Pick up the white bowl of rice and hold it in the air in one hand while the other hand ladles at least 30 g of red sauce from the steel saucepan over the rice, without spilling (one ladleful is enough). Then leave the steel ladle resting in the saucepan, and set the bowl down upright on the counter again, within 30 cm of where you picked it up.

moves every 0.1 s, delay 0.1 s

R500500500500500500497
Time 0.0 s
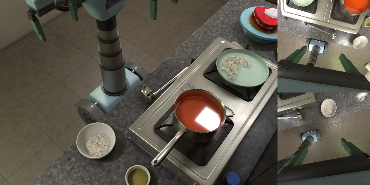C554 R439620396500600499436500423110e373589422 L520629434501600500436500423110e532589506

R500506497499501499500 L501505501500498501500
R500516493498504497493 L503512503500495502495
R501527487497507494500 L505520505500490503500
R501538481496509492493 L507528507500486505496
R500544479495510491500e481536490 L508533508500485506500
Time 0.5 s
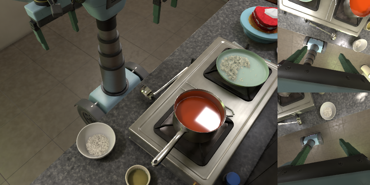C554 R439631390508600494429502430093e368598419 L522638436496600499448497415101e539592509

R501545478495510491492e482536493 L509534508500484506496
R500544479495510491500e483532498 L509534509500483505500
R500544479495511491494e484522505 L509534509500484505496
R499545479495511490500e486511511 L509535508500484506500
R499545480495511491493 L509534508500484506497
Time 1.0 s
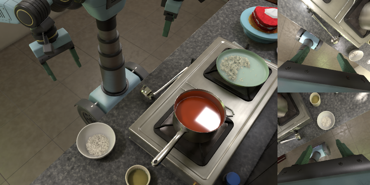C554 R440656378524595482417511445079e359613419 L527657440486599496477493403093e550597515

R498545480495511491500 L509534508500484506500
R497546480495511491494 L509534508500484506500e514511510
R496546481495510491500 L508535508500483506500
R495546481495510491493 L509534508500483506500
R494545481495511492500 L509534508500484506500
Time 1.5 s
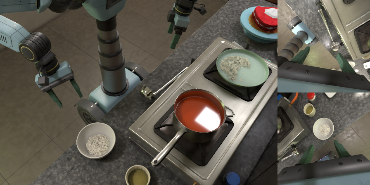C554 R439682367536588469411522460059e357615421 L531676445477597490510492401090e558605521

R494546481495511492494 L509534508500484505500
R494546481494511491500 L510534508501484505500
R494546482495511491497 L509534507500484506497e510514507
R495539485496509493500 L509534507500484506500
R495529488497507495500 L510534507500483505500
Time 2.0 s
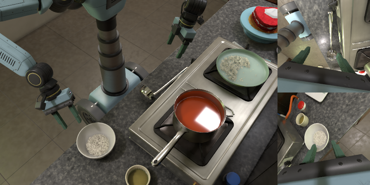C554 R436706358542578454409534475050e358624415 L537696449470594482541495409087e565613526

R497517492498504497500 L510534508500484505500
L510533508500484506500
R499501499 L508528506500486505500
L506522505500490503500
L503512502500495501500
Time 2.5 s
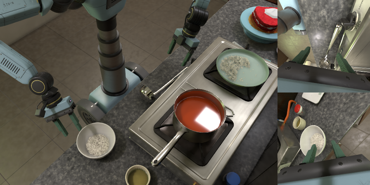C554 R436711356542576451409536478050e359627414 L541712453468591473564500423087e569622529

L501505501500498501500
hold
hold
R500501499 L500501500
R502508493500501500500 L500507498500497499500
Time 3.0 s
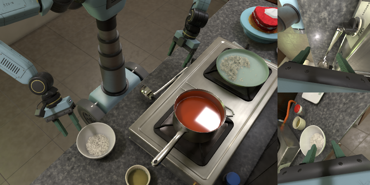C554 R436711356542577451409536478050e359627414 L542713453468591472565500424087e569623530

R504515488500501500496 L500514496501494499500e499507494
R505517487 L499520494501492499500e499514491
R506515488 L499523494501492499500e499517491
R507513490 L499520495501494499500e500518494
R507513492500501500496 L499516496e500515496
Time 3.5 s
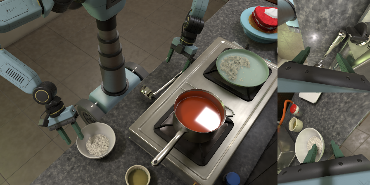C554 R439719349542577451409536479046e363634408 L541723450473592470574500433087e569630526

R507513492 L499515498500498499500e500513497
R506511492 L499515498e499511496
R503506496 L499514499500500500500e498510494
L499512499
L500507499
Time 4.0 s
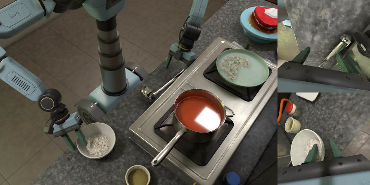C554 R441723347541577451409536480042e366638405 L541731449474592470575500434087e568636523

hold
hold
R500500500500500500460 L500500500500500500460
R500500500500500500460 L500500500500500500460
R500500500500500500461 L500500500500500500460
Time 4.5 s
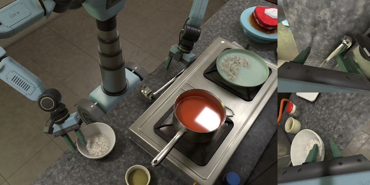C554 R441723347541577451409536480025e366638405 L541732449474592470575500434070e568636523

L500500500500500500460
L499499500500500500460
L500499500500500500460
L500500500
hold
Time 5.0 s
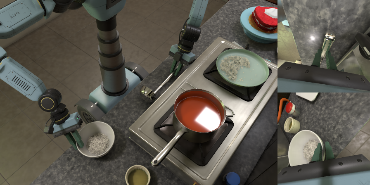C554 R441724347541577451409535479013e367638405 L541732449474592470575500434017e568636523

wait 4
R500498500
hold
hold
R500498500
hold
L500500501
L501494502503500497500e499496498
L502487502506500494500e497490495
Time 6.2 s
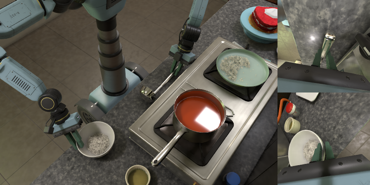C554 R441723347541577451409535479013e367638405 L541731449475593472575500434017e568635523

L503479503510500491500
L504474504512500490500
L504470504513501489500
L503470505513501488500
L504470505513500488500
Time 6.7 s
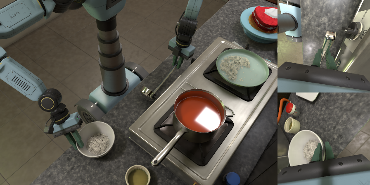C554 R441723347541577451409535479013e367638405 L543717451495600494575500434017e561621515

L504470505513500488500
L506471503513502488500
L507471502513503488500
L508473501512504488500
L509474500512505488500
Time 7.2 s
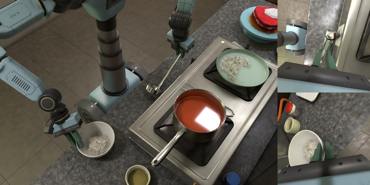C554 R441723346541577451409535480013e367638405 L546701453518597518572499431017e550610506

L511477499511507489500
L511480497509510489500e488498490
L512483495508512489500e490500491
L512485494507513490500e491501492
L511486494506513490500e495502495
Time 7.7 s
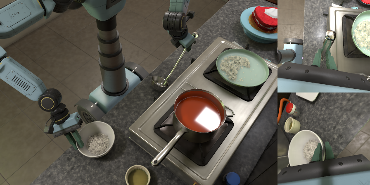C554 R441724347541577451409535480013e367638405 L552690451542586529558499418016e543609500

L511485494506514490500e494499496
L509487495504515491500e497497499
R500497500 L506488496503515491500e501497502
R501491500 L504489497502515492500
R502486501500500500500 L504489497502516492500
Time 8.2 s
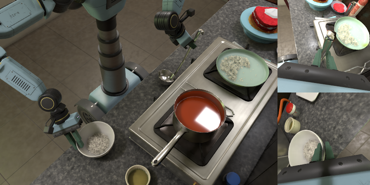C554 R441722346541577451409535480013e366637405 L557683448564574521532499405016e541607500

R502485501 L504489497502516492500
R502485501 L503488497502516492500
R501482501501500500500 L501485497501516492500
R503477500 L498480496501516492500
R504474501501500500500 L493471496500515493500
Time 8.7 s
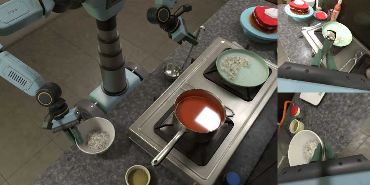C554 R442713347539578451408534480013e364634407 L558675446579561501502499400016e539599503

R504473501501500501500 L488464496499516493500
R504472502501500501500 L486461496498516493500
R505471502 L485461496498516493500
R507471503501500500500e496500504 L485460496498516493500
R508472504501501500500 L485460494498516493500
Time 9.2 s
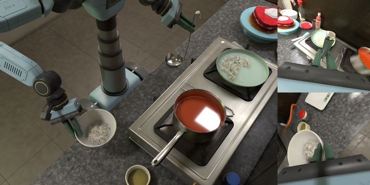C554 R445698348537580453407531480012e363631409 L550654444583550474471499404016e534585512

R510472505 L486461489498517493500
R511472506 L489461482497517494500e494483518
R513473507500500500500 L494464470497516495500
R514473507 L498466461497515496500
R516473507500501499500 L501470455497514496500
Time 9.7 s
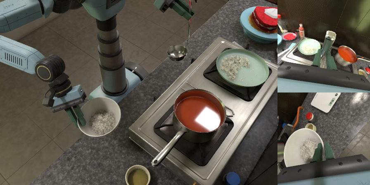C554 R451683351535581453406530481011e364632408 L545633431575539447443499418016e532578520

R517474507 L502472454497513497500
R519476507 L502473453497513497500
R520479507 L503474453496513497500
R523480507500501499500 L504475452496514497500
R523482507 L504476452497514497500
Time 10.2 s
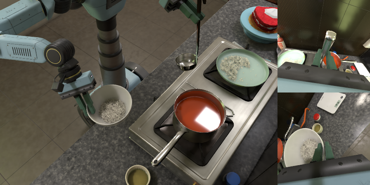C554 R461671355534581452406530483011e371637401 L547618405562531428425499434016e534583514

R523485506 L506482451496514497500
R521488504 L508488450495515497500
R518491504500501498500 L511496450494516497500
R515492504 L513502452494515498500
R512493503 L511504462495512498500
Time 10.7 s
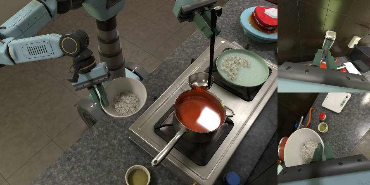C554 R472665358534581452406530484011e382642395 L553613378541522411409499458016e535598501

R510494502 L507503474497509498500
L504502487498505499500
L501501496
hold
R500499501
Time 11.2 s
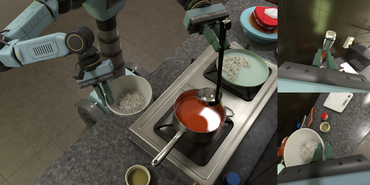C554 R474664358534581452406531484011e385643393 L555614371534518408406500465017e534605496

hold
hold
R500499501
R501500501
hold
hold
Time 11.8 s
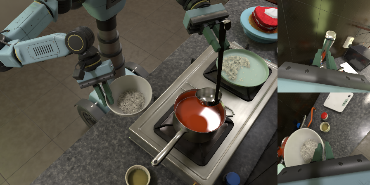C554 R475664359534581452406531484011e385643393 L555614371534518408406500465017e534605496

hold
L505509502499500503500
L510519504498500506500
L515527506497501508500
R501498501 L516531507497501509500
R506498501499499499500 L516533507497501510500
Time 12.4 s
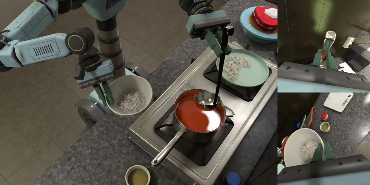C554 R475664359534581452406531484011e385643393 L559623372532518407406490466017e542611499

R513498502499497500500 L515532506498501510500
R521499502499495502500 L514530505498500508500
R527498502499494502500 L509527504499500505500
R531498503499494502500 L499517500501500500500
R532498503498493502500 L490505497502500495500
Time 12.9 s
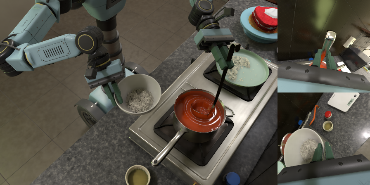C554 R485664359535581453406526476011e398646389 L566640375528520406409476467017e549622501

R532498504498492502500 L486500495503500492500
R532498504498493502500 L486500495503500492500
R532498504498493502500 L487500495503500492500
R528498503499494502500 L487500496503500492500
R521497502499495501500 L487500496502500493500e489494493
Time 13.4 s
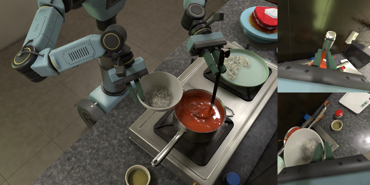C554 R503664361535582455409519463011e416648386 L559640372531521407406492466017e544619497

R515498502499496500500 L489500496502500494500
R508498501 L494500498
L498499500500500499500
R500498501
hold
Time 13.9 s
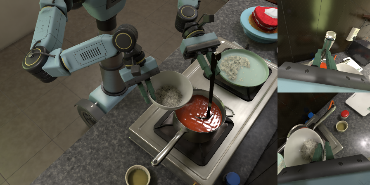C554 R508664362536582456410517459011e420648386 L555640371533521408406499466017e541618495

hold
hold
hold
L500465500
L500431500e485466503
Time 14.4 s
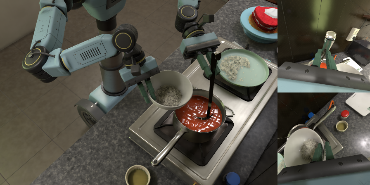C554 R508664362536582456410517459011e420648386 L555640371533521408406499466017e540615495

Re500496500 L499417501500500499500e481466502
R501498501 L498421500e478478497
R514499499 L484426500e473480494
R530500499 L465436501499499500500
R533499500 L460467501499498499500
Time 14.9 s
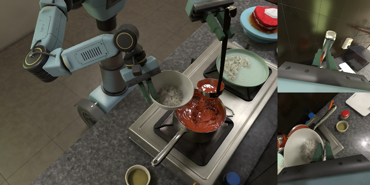C554 R512664361536582456410517459011e426648386 L550597371533521408406499466017e526600494

R526497500500500499500 L470502501
R515498500 L489514501499499503500
R506498500 L506511503500499507500
L516508505499499510500
R499498501 L522510506498499514500
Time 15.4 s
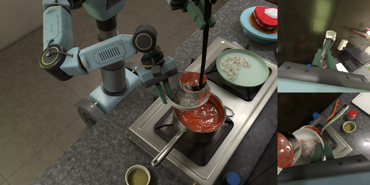C554 R522664361536582456410517459011e433647387 L542596372534522409407493463017e527598496

L526512506498498516500
L527511506498498517500
L526511505499498517500
L527511506498498516500
L525512506497499516500
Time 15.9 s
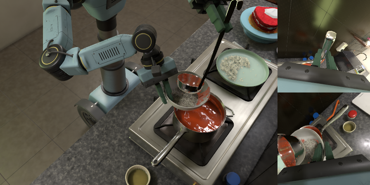C554 R522664361536582456410517459011e433647387 L556603375529529409415464461017e536603498

L524513508495499516500
L521515509494499516500
L518516510493500515500
L517516510492500515500
L517517510492500514500
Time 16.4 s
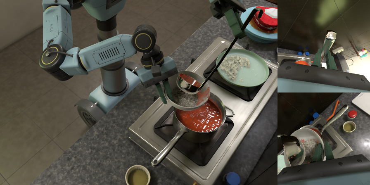C554 R522664361536582456410517459011e433647387 L569611380522526406431436466017e549609505

L514514509494500512500
L510509507496500509500
L505504503497500505500
L502502501
hold
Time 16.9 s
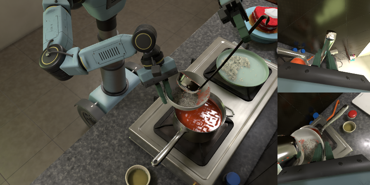C554 R522664361536582456410517459011e433647387 L574617383518521404443423473017e554613509

hold
hold
hold
hold
L499498500
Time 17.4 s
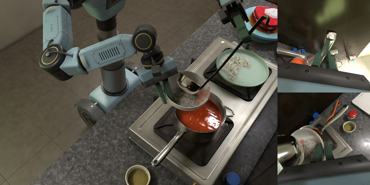C554 R522664361536582456410517459011e433647387 L574617383518521404442423473016e554613509

hold
hold
hold
hold
hold
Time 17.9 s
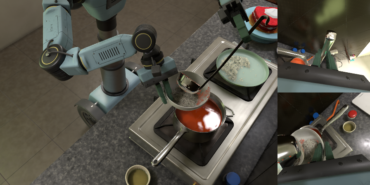C554 R522664361536582456410517459011e433647387 L574617383518521404442423473016e554613509

hold
hold
hold
hold
hold
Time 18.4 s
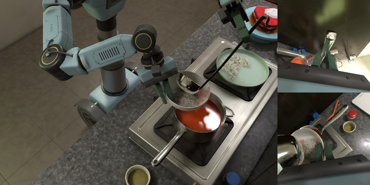C554 R522664361536582456410517459011e433647387 L574617383518521404442423473016e554613509

hold
hold
hold
hold
hold
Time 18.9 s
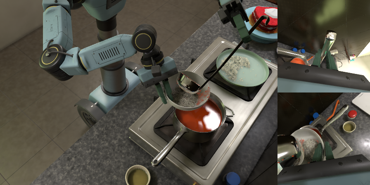C554 R522664361536582456410517459011e433647387 L574617383518521404442423473016e554613509

hold
hold
hold
L496495498501501497500
L491490495503501493500
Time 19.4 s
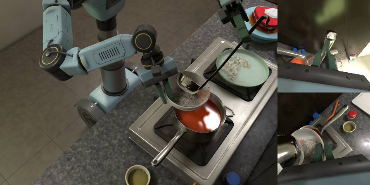C554 R522664361536582456410517459011e433647387 L574616383518521404442424472016e554612509

L486484492506501489500
L482479490507501486500
L480478489507501485500
L480479489506502484500
L479480492504502483500
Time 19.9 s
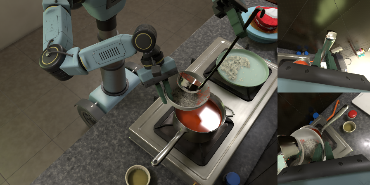C554 R522664361536582456410517459011e433647387 L565607378522528407424445466016e542607500

R499499500 L478483495501502483500
R493498501 L477484497499502482500
R486498502 L477485497499503482500
R478499502 L480485496500503483500
R473499501 L486488495501503483500
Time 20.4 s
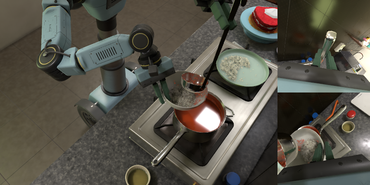C554 R517664362536582456410517459011e427648387 L553598375527522406409475468016e535601499

R476499501 L503500493502504485500
R483499501 L518515490504504488500
R493499501 L517534490504503493500
L506547492504501497500
R499498501 L499551494504501499500
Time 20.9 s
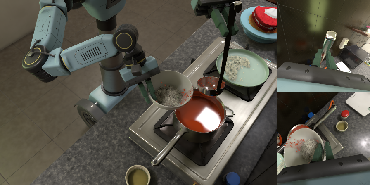C554 R508664362536582456410517459011e420648386 L557607370526522406404497473016e535609494

L498551494504501500500
L499553494504500500500
L498551494505500500500
L498540496504501500500
L499528497502501500500
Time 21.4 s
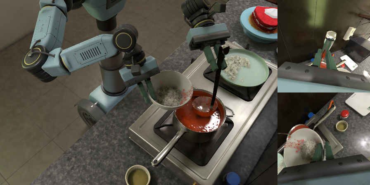C554 R508664362536582456410517459011e420648386 L556635366525530408403500474016e536619491

L500514499501500500500
hold
hold
L500499501500500499500
hold
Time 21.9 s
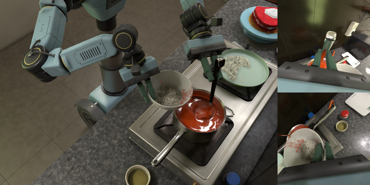C554 R508664362536582456410517459011e420648386 L556640366525531408403501474017e536621490

hold
hold
hold
hold
hold
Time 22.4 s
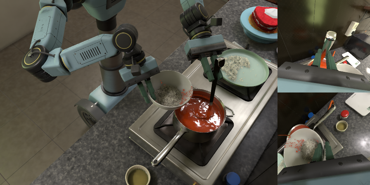C554 R508664362536582456410517459011e420648386 L556640366525531408403501474017e536621490

hold
hold
hold
hold
L500498500
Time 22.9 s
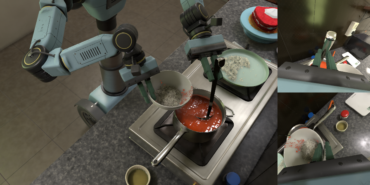C554 R508664362536582456410517459011e420648386 L556640366525531408403501474016e536621490

L500489500
L500469502499500500500
L501413511493499501500
R504498501 L499367520488498502500
R523498501 L478386518491497503500
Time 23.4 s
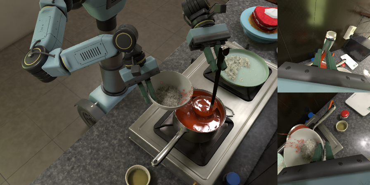C554 R508664361536582456410517459011e420648386 L557613368526525407404498473017e534607495

R541498499 L458441507497498504500
R534500498 L464490496500498502500
R517500499 L481515495501497499500
L496517500501498501500
L508511503500499507500
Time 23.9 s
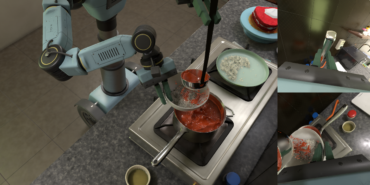C554 R522664361536582456410517459011e433647387 L542595371529523407405494469017e527600495

L521511505499498513500
L528513506498497516500
L529513507498497518500
L528513507498497518500
L529514507498498518500
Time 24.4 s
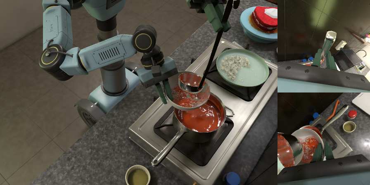C554 R522664361536582456410517459011e433647387 L555601374526528408412468465016e536604497

L528515507497498518500
L524516508495499518500e520508511
L521517510492499517500e525508516
L521518511492499516500e526512517
L519518511492500516500e525515515
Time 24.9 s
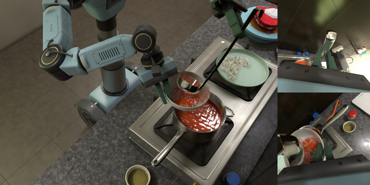C554 R522664361536582456410517459011e433647387 L568611378519526405429437468016e548610504

L516515509493500513500e520514512
L511510506496501509500e511510508
L505504503498501505500e505505503
L501501501499500502500e502501501
hold
